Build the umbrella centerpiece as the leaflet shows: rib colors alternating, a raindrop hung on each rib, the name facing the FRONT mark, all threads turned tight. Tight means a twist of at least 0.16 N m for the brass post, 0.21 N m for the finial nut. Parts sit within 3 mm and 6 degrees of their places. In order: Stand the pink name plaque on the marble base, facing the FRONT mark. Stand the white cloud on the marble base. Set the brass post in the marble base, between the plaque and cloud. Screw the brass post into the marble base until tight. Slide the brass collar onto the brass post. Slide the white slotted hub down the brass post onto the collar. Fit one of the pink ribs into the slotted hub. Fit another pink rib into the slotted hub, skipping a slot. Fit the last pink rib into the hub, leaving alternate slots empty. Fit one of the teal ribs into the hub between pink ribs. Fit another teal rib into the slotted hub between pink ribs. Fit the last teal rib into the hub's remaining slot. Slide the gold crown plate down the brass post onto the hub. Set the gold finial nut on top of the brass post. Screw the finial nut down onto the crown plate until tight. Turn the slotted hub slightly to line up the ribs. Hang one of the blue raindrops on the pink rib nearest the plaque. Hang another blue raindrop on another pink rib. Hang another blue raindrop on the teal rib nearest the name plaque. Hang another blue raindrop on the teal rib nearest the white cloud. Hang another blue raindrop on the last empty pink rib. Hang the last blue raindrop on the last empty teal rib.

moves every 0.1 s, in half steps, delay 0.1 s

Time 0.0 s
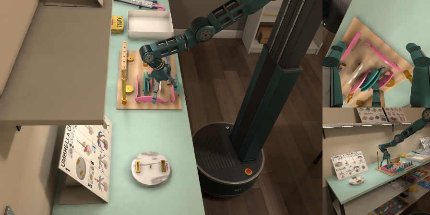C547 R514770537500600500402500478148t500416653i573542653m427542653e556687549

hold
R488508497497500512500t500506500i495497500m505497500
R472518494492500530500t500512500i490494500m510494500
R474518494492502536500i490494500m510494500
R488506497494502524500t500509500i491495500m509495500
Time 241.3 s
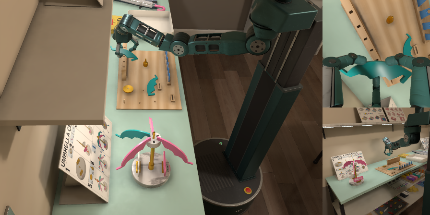C547 R467752589509599512560505420049t500467640i527515637m470517638e535709549

Ri498500499m505495498
R500500500i498500500m505495498
Ri498500500m505495498
Ri498500500m505495498
R500504500i498500499m505495498
R500516500i498500499m505495498e500514502
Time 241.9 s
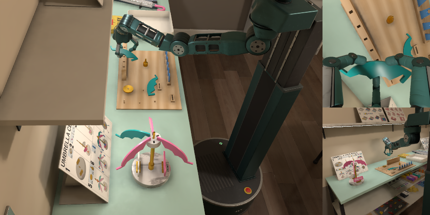C547 R467752589509599512560505420049t500467640i527515638m470517638e535709549

R502532500i498500499m505495498e500530500
R502548500i498500499m505495498e500540500
R500544500i498500499m505495498e500536500
R500536500i498500499m505495498e498532500
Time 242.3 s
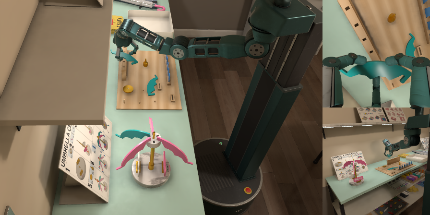C547 R467760589509599512560505420049t500467640i527515638m470517638e535713549

R500528500500500500500i498500499m505495498e498532500
R500532500i498500499m505495498e498536500
R500530500i498500499m505495498e498538502
Ri498500499m505495498
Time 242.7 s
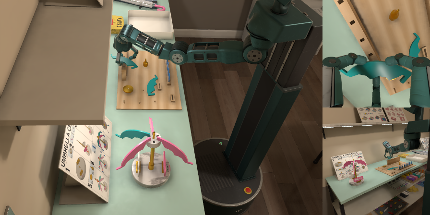C547 R467767589509599512560505420049t500467640i527515637m470517638e535721549

Ri498500499m505495498
Ri498500499m505495498
Ri498500499m505495498
Ri498500499m505495498
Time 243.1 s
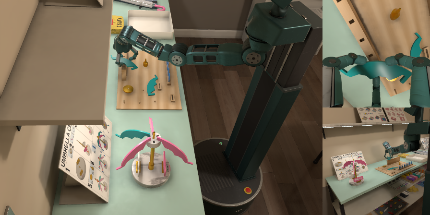C547 R467768589509599512560505420049t500467640i527515637m470517638e535723550

R500504500i498500499m505495498
R498514500498500498500i498500499m505495498
R498526500i498500500m505495498
R498528500498500498500i498500500m505495498
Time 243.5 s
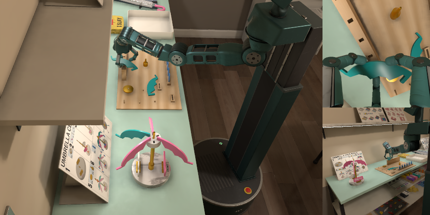C547 R467769589510599512560503420049t500467640i527515637m470517638e535723550

R500528498i498500500m505495498
R500514500i498500499m505495498
Ri498500499m504495499
Ri498500499m504495500
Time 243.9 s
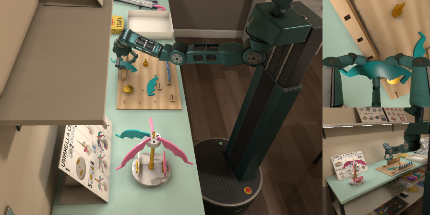C547 R467773589510599511560503420048t500467640i527515638m471517637e534722550

Ri498500499m504495500
Rt500503498i499500499m503497500
Rt500501500i499500500m501499500
Rt500499501i501500501m500500501
Rt500498503i501501503m499501503
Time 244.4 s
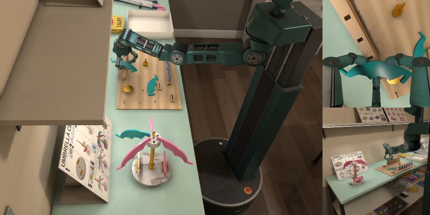C547 R467773589510599511560503420049t500467639i527516637m471517637e535722550

Ri502501503m498501504
Rt500498504i502501505m497502506
Rt500498503i503502505m495503507
Ri502501503m494503508
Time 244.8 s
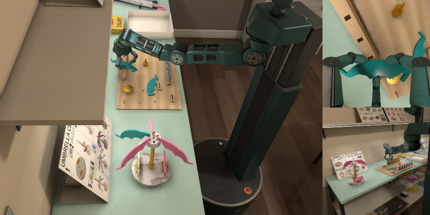C547 R467772589510599511560503420052t500464643i529517641m471517638e534722550

Rm493504507
Rt500500499m492505507
Rt500500499m491505507
R502518500t500500501m490506507
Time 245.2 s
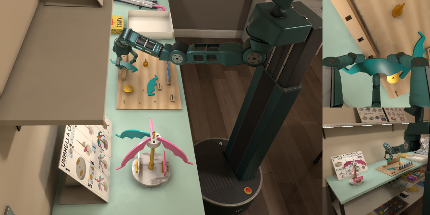C547 R467772589509599511560503420054t500463645i531518644m471517641e534722550

R502516500t500499501m489506507
R502508500t500499502m488507507
R500494500t500499501m487508506
R500468498m487508505
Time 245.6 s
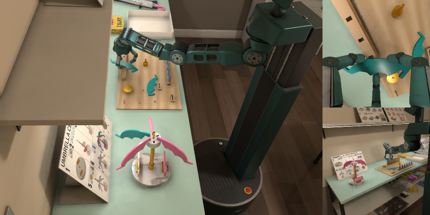C547 R467771589509599511560503420055t500462645i531518644m470517643e534721550

R501444496m488507503
R500438498t500500499m499500499
R502452498i501501500m507496497
R502476500m508495497
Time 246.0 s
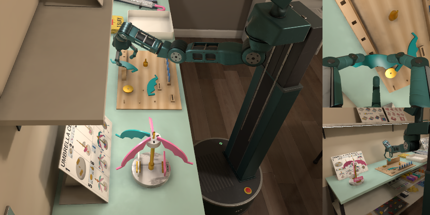C547 R467762589510599511560503420065t500462646i531518644m458524648e534719550

Rt500500499i502501500
hold
R500500500m502499499
hold
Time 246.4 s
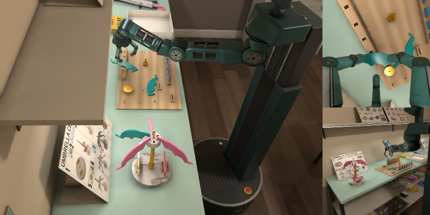C547 R467759589511599511560503420060t500462645i533519644m466520645e533717550

Rt500492504i506504504m495503503
Rt500477509i519511509m481511509
Rt500464509i530517509m468518509
Rt500463504i529517505m468518504
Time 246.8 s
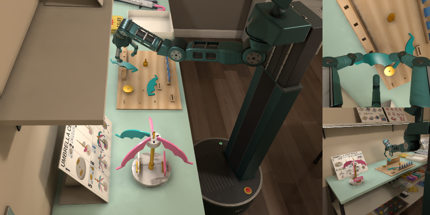C547 R467759589511599511560503420075t500453649i539523649m461523649e533717550

Ri523513500m477513500
Rt500488498i513508498m489507498
hold
Rt500498499
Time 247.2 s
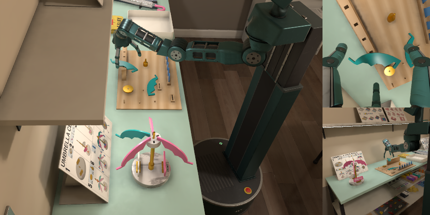C547 R467759589511599511560503420148t500417653i571541653m428542653e533717550

hold
R500500500498502500500t500508500i497498500m503499500
R504498501492508501500t500514500i492495500m508496500
R508496503481514505500t500513500i490494500m510494500
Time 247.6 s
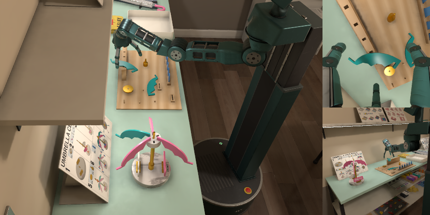C547 R467759589511599511559502420148t500417652i572542653m428542653e533717550

R513496508466528508500t500509500i490494500m510494500
R518496511451540512500t500505500i490494500m509495500
R524498512440548516500t500504500i490494500m510495500
R528504513434552517500t500504500i490494500m510494500
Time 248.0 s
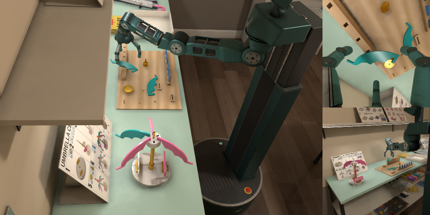C547 R469758589506599488544486411121t500431653i560535653m440535653e534710557

R528508511432556518500t500506500i490494500m510495500
R528512511430556518500t500507500i490494500m510494500
R529518507430554518500t500508500i490494500m510494500
R531522508432554518500t500508500i490494500m510494500
